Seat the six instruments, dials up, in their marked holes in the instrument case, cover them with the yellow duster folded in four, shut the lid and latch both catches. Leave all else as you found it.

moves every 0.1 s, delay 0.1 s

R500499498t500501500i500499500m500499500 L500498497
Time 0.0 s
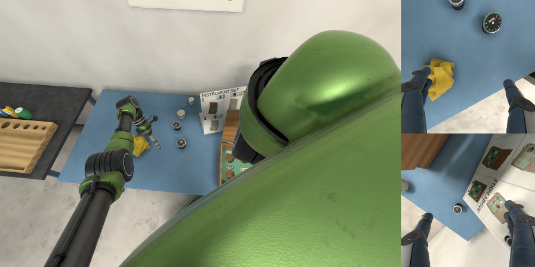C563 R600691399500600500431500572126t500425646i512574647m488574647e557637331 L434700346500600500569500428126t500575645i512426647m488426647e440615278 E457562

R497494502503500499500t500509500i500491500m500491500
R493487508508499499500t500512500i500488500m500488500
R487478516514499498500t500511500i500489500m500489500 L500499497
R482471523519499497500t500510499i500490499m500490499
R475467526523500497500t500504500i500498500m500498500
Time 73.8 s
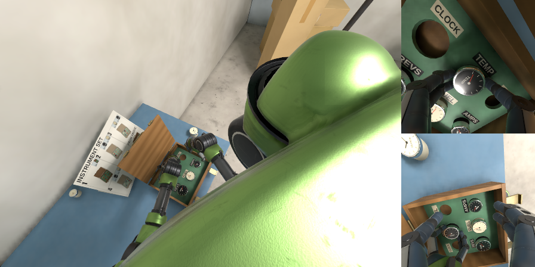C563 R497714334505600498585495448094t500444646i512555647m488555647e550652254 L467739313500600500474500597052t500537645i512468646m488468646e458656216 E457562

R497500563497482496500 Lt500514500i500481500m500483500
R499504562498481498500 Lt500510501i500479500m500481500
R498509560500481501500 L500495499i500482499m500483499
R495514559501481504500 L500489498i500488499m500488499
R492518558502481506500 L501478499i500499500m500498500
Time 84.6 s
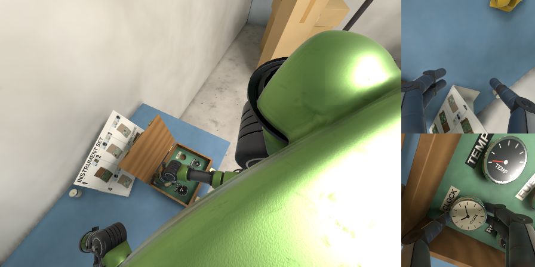C563 R456739293500600500599500515054t500463645i512535646m488532646e552655276 L400699231476597503405477478075t500546646i512454647m488454647e487645171 E457562

Rt500498500i500504500m500504500 L438517512498506496500i500498500m500498500
Rt500493500i500509500m500511500 L434518511499506495500i500499500
Rt500484500i500517500m500521500 L433518510499506495500
Rt500486500i500517500m500522499 L434518509499506495500
R501496500t500492500m500519499 L435519508499507495500
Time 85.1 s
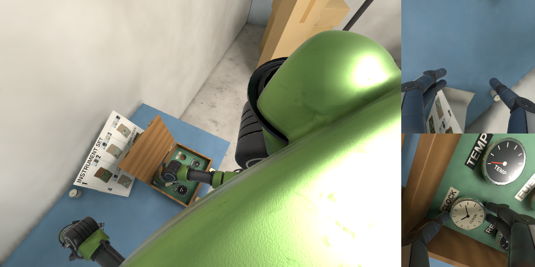C563 R456739293500600500599500515077t500452645i512547646m488546647e552655275 L375707235484599502402484486078t500548646i512453647m488453647e473654193 E457562

R501489500t500499500i500502500m500508499 L435520507499507494500
R501478500i500498500m500498500 L435520507499508494500
R501469499m500494501 L435519507498508494500
R501458499m500494501 L435518507498507495500
R501451499 L435516507498507495500
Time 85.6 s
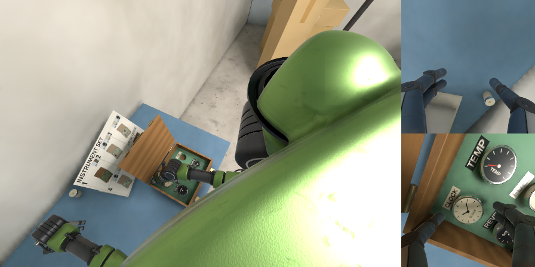C563 R456732293500600500599500515088t500448645i512552646m488554646e555654275 L348716239493600501400493497078t500548646i512453647m488453647e447656207 E457562

R501453500 L435515506499507496500
R501461499 L436513506499506496500
R501475500m500499500 L444511504499505498500
L455508503500504499500
L473504501
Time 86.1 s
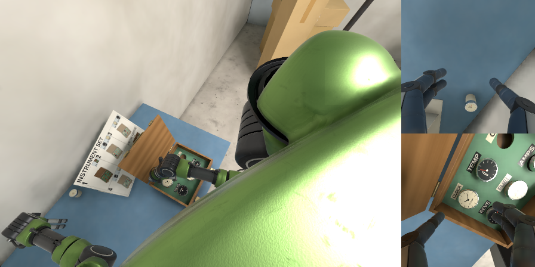C563 R456716293500600500599500515087t500448645i512552646m488552647e558654274 L323723241500600500400500506078t500548646i512453647m488453647e419648215 E457562

L487501501
hold
hold
L502499500500500500500
hold
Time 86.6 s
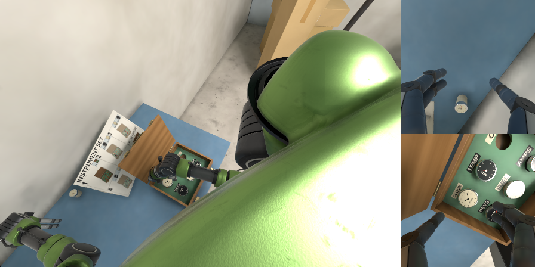C563 R456715293500600500599500515087t500448645i512552646m488551646e557654274 L317723241500600500400500508078t500548646i512453647m488453647e415646216 E457562

L501499500 B500500495
B501500481
B501500463
B501500450
B502500448
